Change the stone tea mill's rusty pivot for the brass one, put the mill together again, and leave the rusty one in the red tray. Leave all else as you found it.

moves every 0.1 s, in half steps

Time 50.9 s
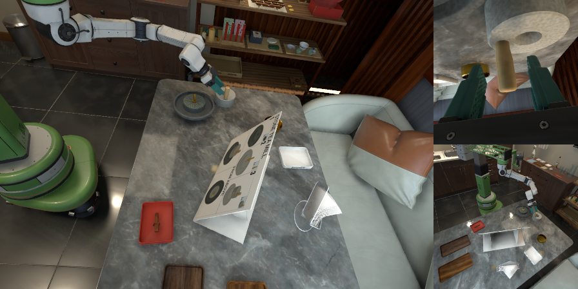C551 R534678480573569499502501600050e426640532

R548526495500502500500
R541520497500502500460
R529514498500502500460
R518508499502500499460
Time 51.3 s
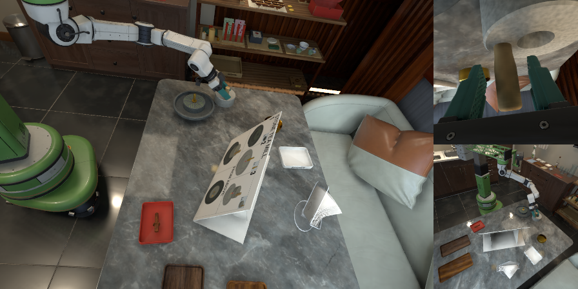C551 R543683479572569497503501600050e431641527

R508502500
R502500499499500498460
R500500500499500498463
R499500498500500500500
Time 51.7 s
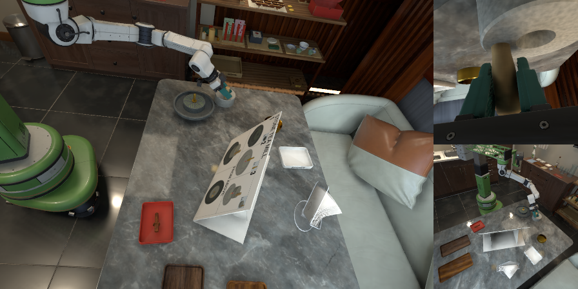C551 R544683480573568498503500600028e432642526

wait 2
R499498498
R499496498502500501500
R500490500506500500500e506482500
R500480500508500500500
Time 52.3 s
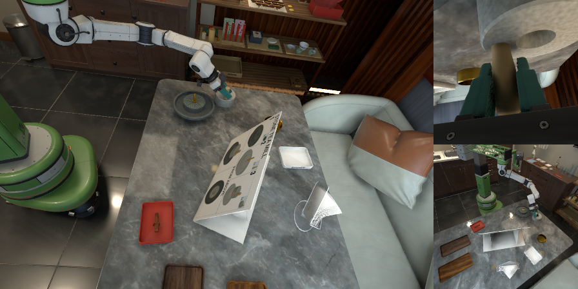C551 R544683479572569499503499600028e432641526

R500464500508500500500
R499444502508500498500
R497426503
R499418502e507454509
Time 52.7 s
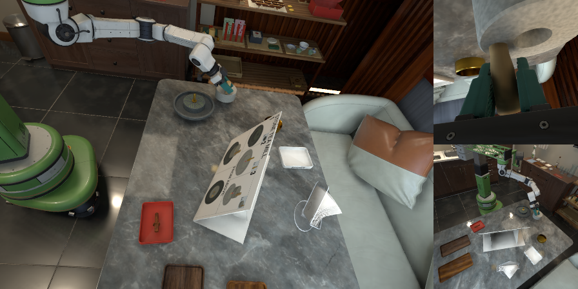C551 R544672480573569501502496600028e433635527

R498416501e508450506
R498420499e507454504
R491424496e504460505
R482436488e500468506
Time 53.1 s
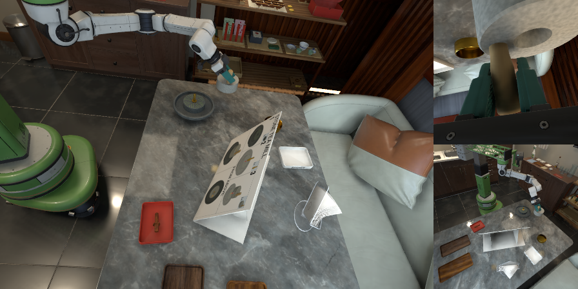C551 R543657479573569501502496600028e435627528

R465450479e494474510
R447468467e493480510
R433482461e486486516
R425490455e489492512
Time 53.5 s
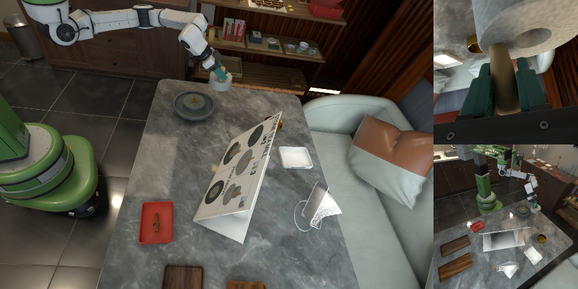C551 R531652472573569501502496600028e433623531

R420496452e489494512
R419496450e495492505
R419496450e499496502
R422496453e503494497
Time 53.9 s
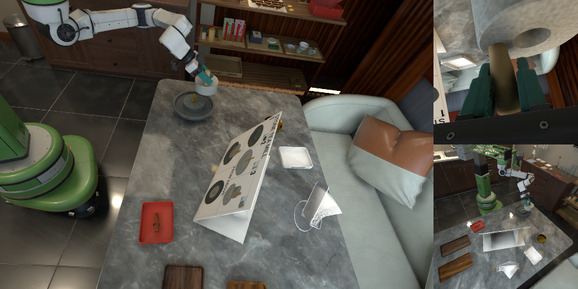C551 R514652461573568501502496600028e431623532

R432498459e504494499
R447504467e508498492
R467504478e508500492
R482504488e504498499
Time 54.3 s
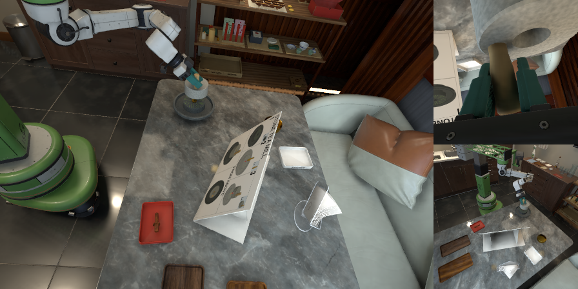C551 R505653455573569501502496600028e432623531

hold
R496494499
R498494501504500501500
hold
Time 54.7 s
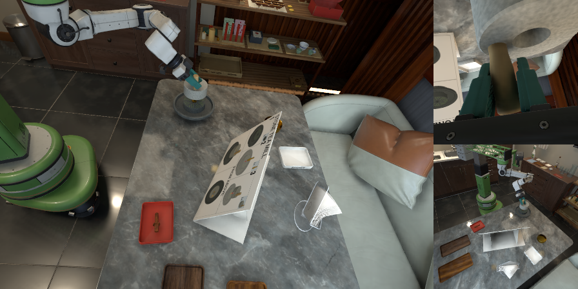C551 R504654455572569501503495600028e432623531

R498494501504500499500
R496496501504500499500
R496500501
R499506502506500500500
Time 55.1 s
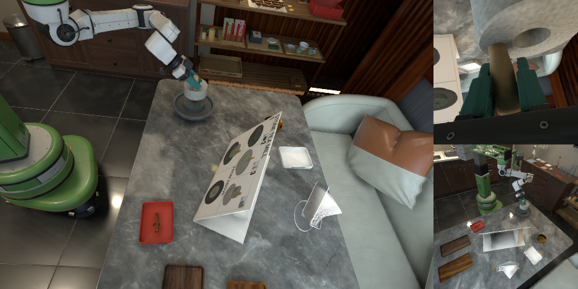C551 R504655455573569502503495600028e432623531

R499510502
R499514502
R496516501
R496520499504500501500
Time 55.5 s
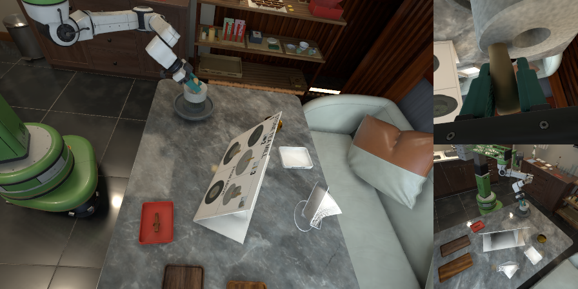C551 R504659455572569503503493600028e432626531

R498524501
R498526501e497514503
R498524501500500500500e495514504
R496518499498500501500e493510506
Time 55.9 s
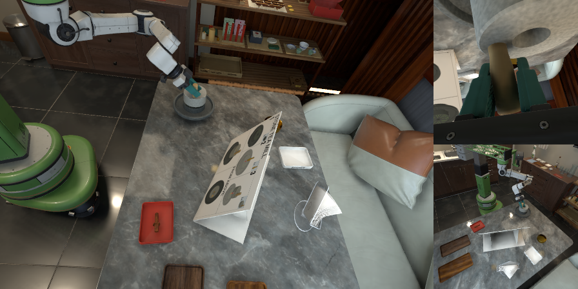C551 R504666455572569502503494600028e431630531

R498510499498500501500e495512504
R498502499498500499500e495508504
R499506498496500499522e495504504
hold
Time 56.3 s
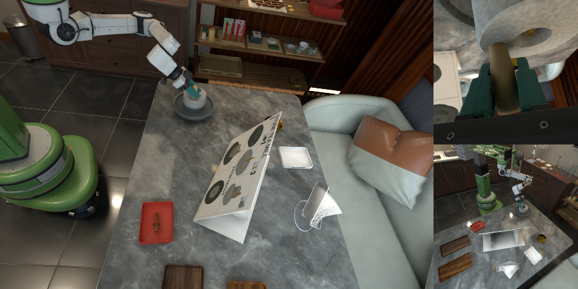C551 R504668455572569501503496600028e430632531

hold
hold
hold
hold
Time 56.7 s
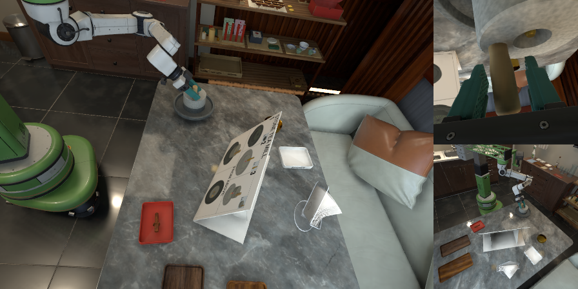C551 R504668455572569500503497600049e430632532

hold
hold
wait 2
R492494500
R482484501500500500510
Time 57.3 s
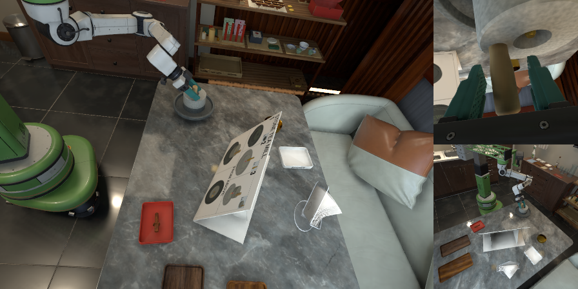C551 R503668455572569500503497600050e429632532

R467470501
R456460498500500500527
R446444499e494466514
R442434500500500500531e495456512
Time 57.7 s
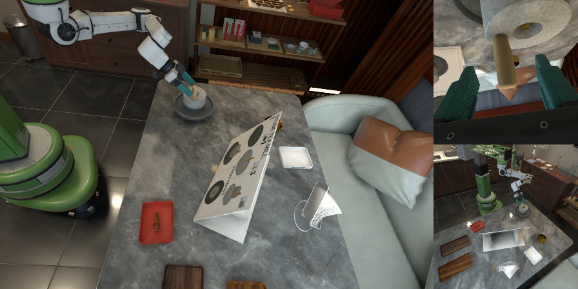C551 R494659455572569500503497600072e428627534

R444422501e498452507
R450420500e500446506
R456426498e502452501
R462434498e502456499
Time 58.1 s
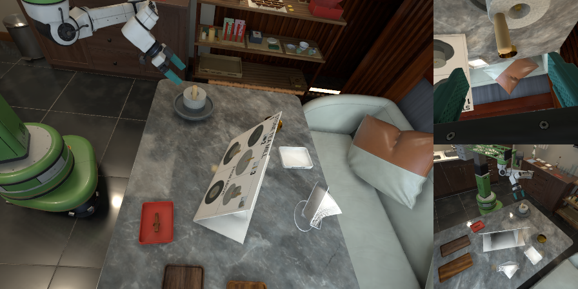C551 R483643455572569500503497600094e427617536

R473452499
R484468500
R492486500
hold
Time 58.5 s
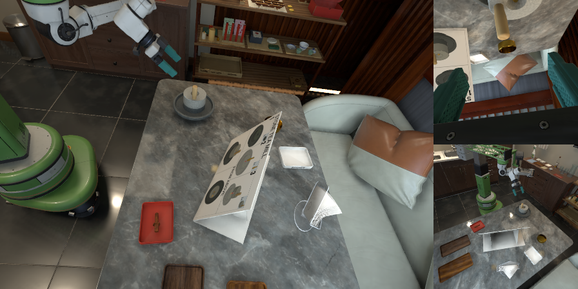C551 R479636455572569500503497600094e427612536

hold
hold
hold
hold
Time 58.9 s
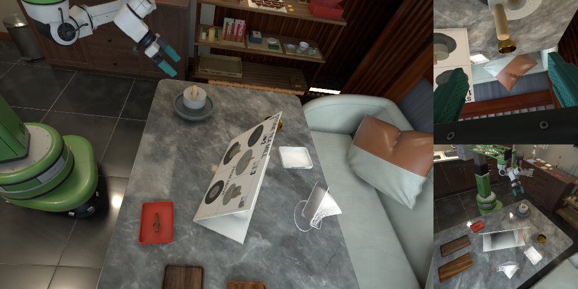C551 R479636455572569500503497600094e427612536

hold
hold
hold
hold
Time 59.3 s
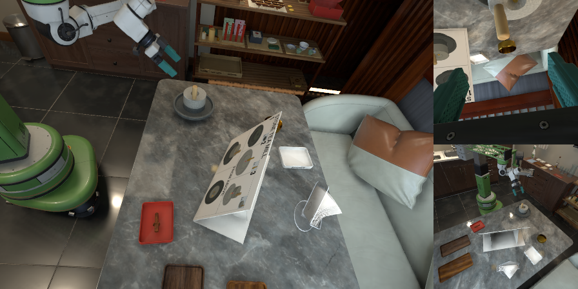C551 R479636455572569500503497600094e427612536

done
